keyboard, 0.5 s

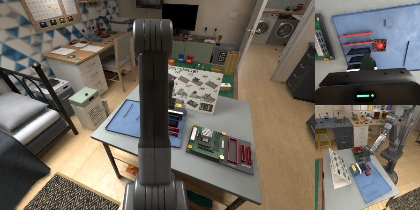R 47 620 634, -1 100 0, -95 -1 31, 0. Base. Camera 744, 0 65 76, 100 0 0

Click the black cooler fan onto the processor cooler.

> a19 f20 w7 e32 z40
